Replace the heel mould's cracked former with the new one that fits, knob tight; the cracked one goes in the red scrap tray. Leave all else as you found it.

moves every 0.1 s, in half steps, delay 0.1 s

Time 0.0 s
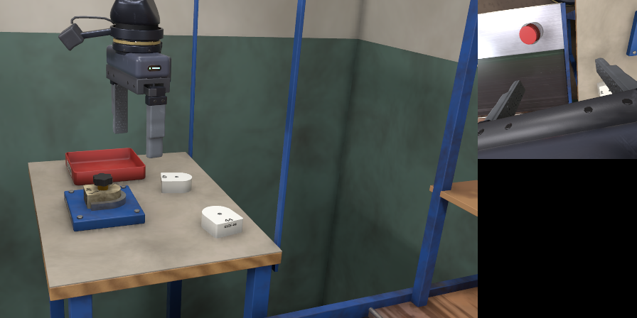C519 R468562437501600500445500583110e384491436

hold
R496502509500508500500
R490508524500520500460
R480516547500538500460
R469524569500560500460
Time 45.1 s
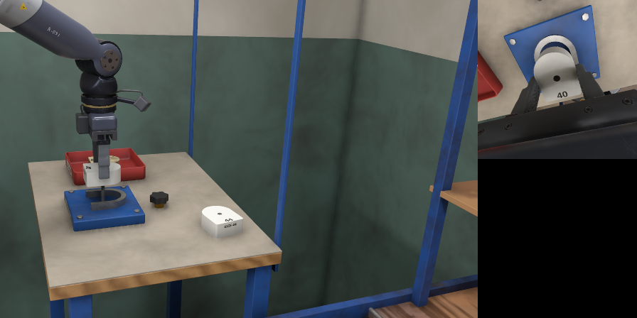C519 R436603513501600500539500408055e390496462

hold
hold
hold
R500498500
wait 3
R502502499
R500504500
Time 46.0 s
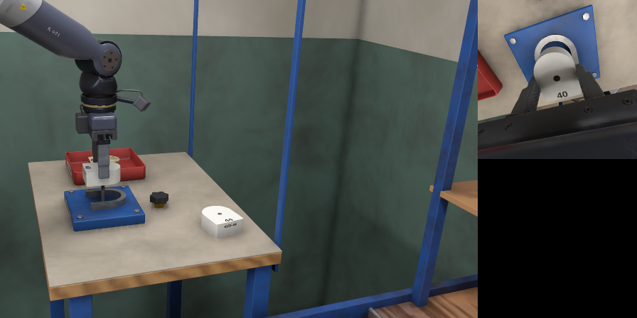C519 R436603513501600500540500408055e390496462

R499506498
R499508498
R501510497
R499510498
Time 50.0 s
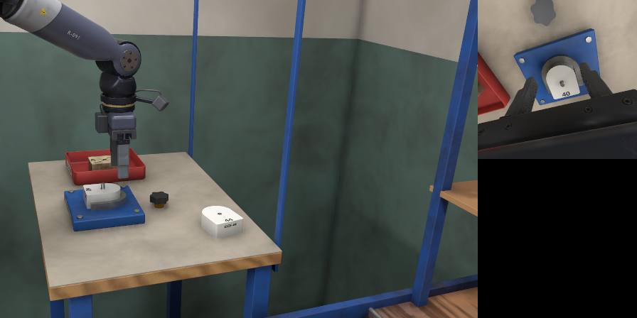C519 R447603518501600500539500408062e397500467

R573526527500502500500
R556538520
R531540511502502499500
R511530503
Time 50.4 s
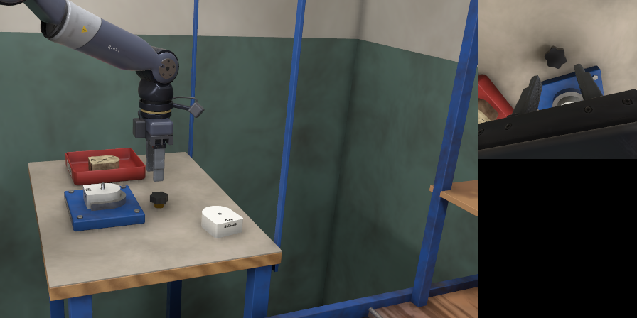C519 R463608524500600500537500407052e409509474

R502514499
R499502498500500500500
hold
hold
hold
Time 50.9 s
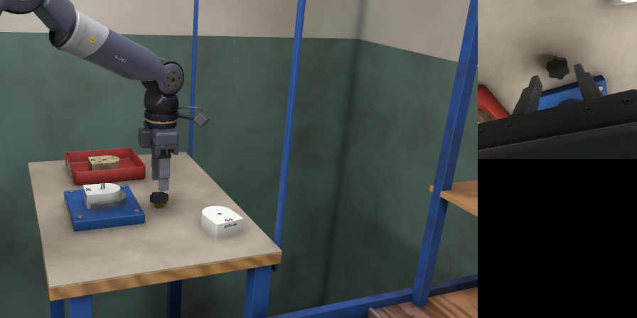C519 R465613525500600500537500407052e411511476

hold
R498498496
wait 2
R499520498
R499540498
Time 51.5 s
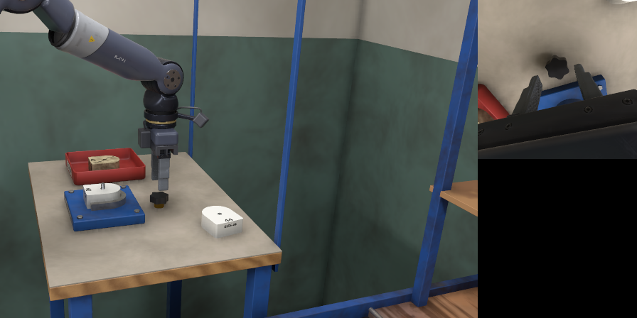C519 R465613525501600500537500407052e411511476

R499546498
R499538498
R499522498
R499506498
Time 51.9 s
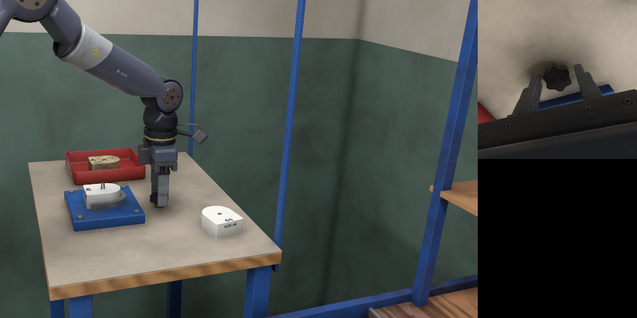C519 R464622524500600500537500407052e413514478

hold
R499498498500502500460
R499498498500502500460
R499498498500500500460
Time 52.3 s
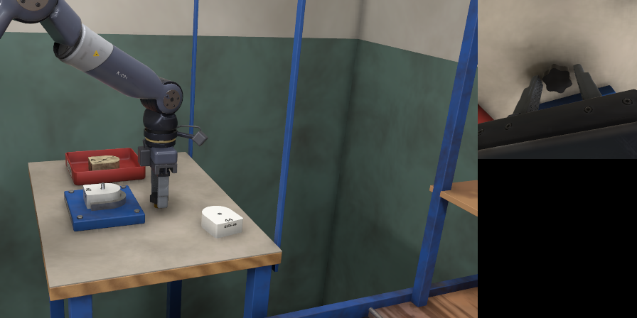C519 R464623525500600500536500407046e414515478

R499498498500500500460
hold
hold
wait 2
R496480497
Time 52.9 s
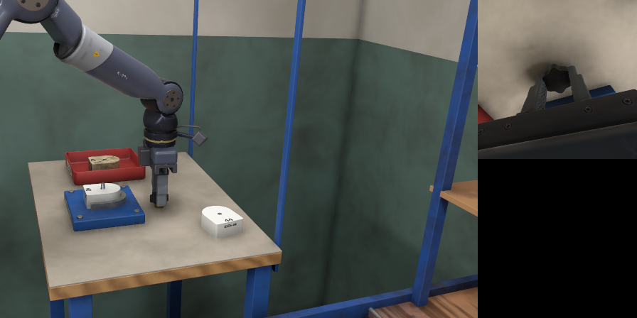C519 R464623525500600500536500407034e414515478

R494458497500498500500
R482438492502494499500
R465432485500490500500
R441442475500486500500
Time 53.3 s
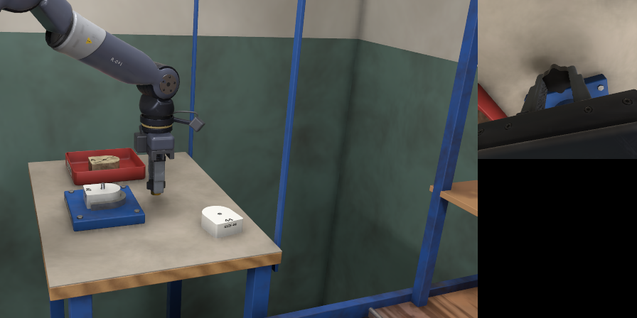C519 R462613523501600501539500408034e410510476

R422462469500480500500
R412478463500478500500
R416488466498478501500
R432492470498482501500
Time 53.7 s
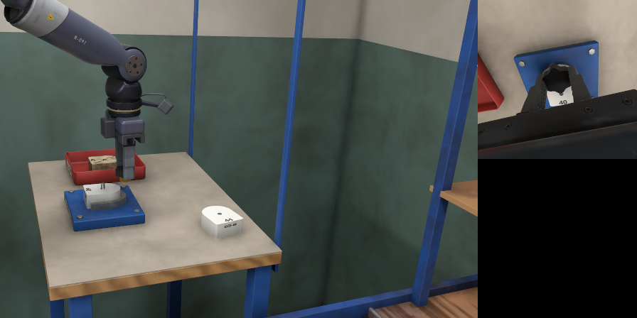C519 R445606517501600500552500414034e398500467

R456494481501488502500
R476496490501494502500
hold
hold
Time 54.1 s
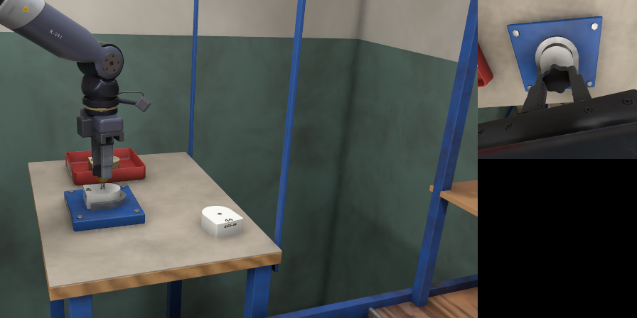C519 R436605513501600500558500419034e391496463

hold
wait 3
R502500499
hold
hold
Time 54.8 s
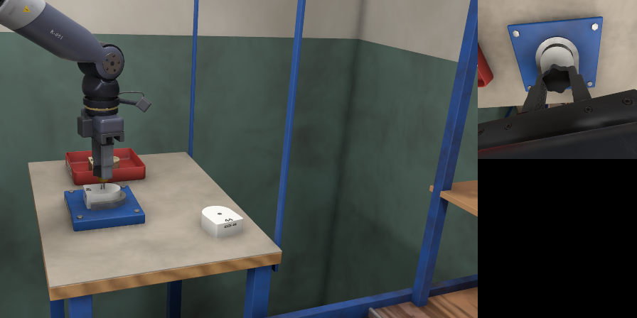C519 R437605514500600500558500419034e391496463

hold
R499500498
R499504498
R499508498
R499508498
R499506498
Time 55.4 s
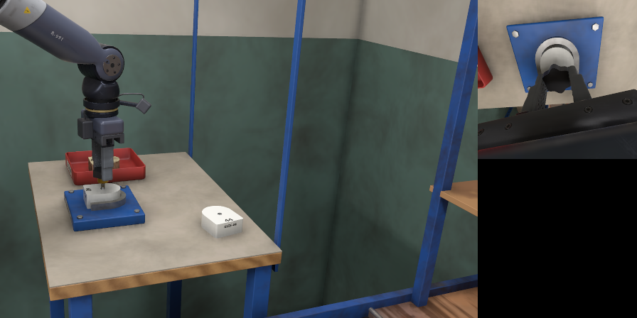C519 R437606514500600500558500419034e391497463

R499506498
R499508498
R501508497
R502506499
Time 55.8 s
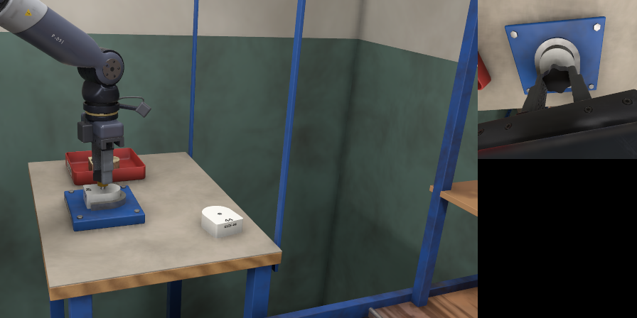C519 R437608514501600500558500419034e392497464

R500500500
hold
hold
R500500500500520500500
R500500500500544500500
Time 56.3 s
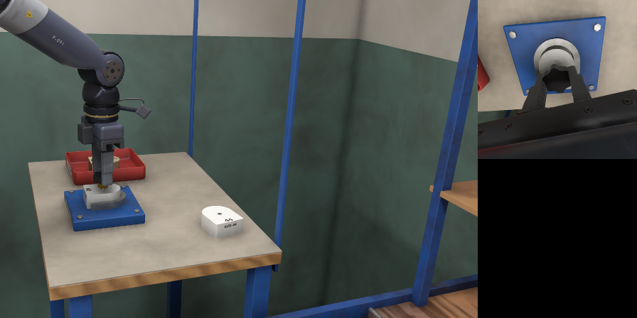C519 R437608513500600500558500419034e392497464

R500500500502576499500
R500500500502602499500
R500500500500614500500
R500500500500616500500
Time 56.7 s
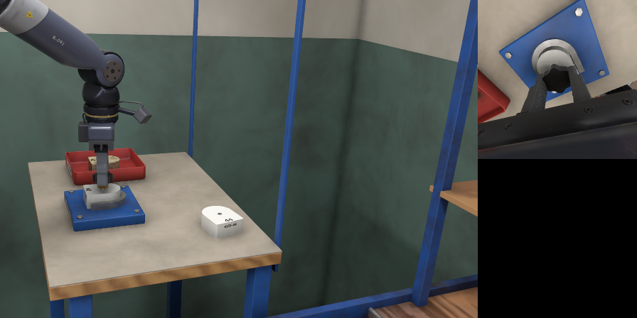C519 R437608513500600500509500400034e392497464

R500500500501616497500
R500500500501616497500
R500500500499616498500
R500500500499616498500
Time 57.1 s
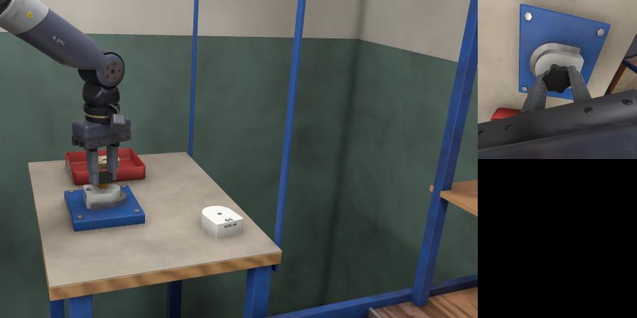C519 R437609513500600500429500429034e392497464

R500500500499616498500
R500500500499616498500
R500502500499616498500
R500502500499618498500
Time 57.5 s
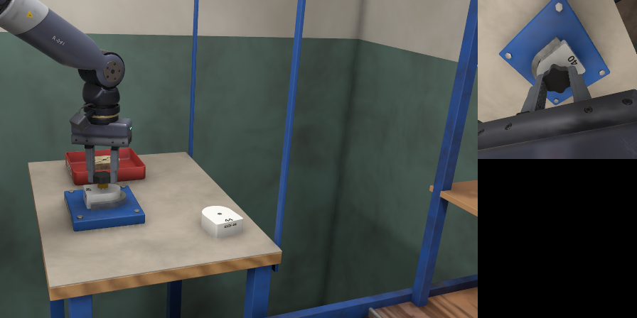C519 R437609513500600500400500508034e392497464

R500500500499616498500
R500500500499616498500
R500500500499614498500
R500500500499616498500
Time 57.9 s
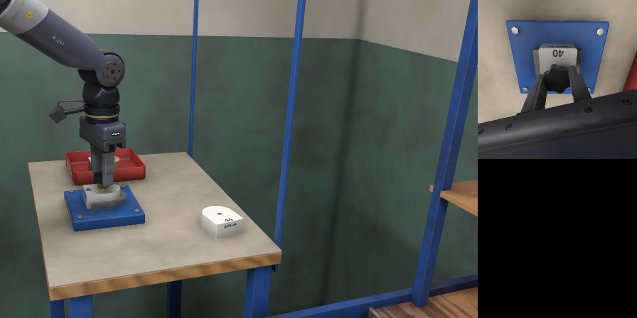C519 R437609513500600501443500582034e392497464

R500500500499618498500
R500500500499618498500
R500500500499614498500
R500500500499614498500
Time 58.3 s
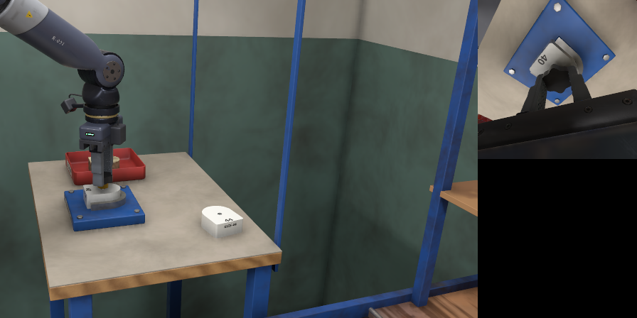C519 R437609513500600501527499596034e392497464

R500500500500618500500
R500500500500616500500
R500500500499616498500
R500500500500618500500
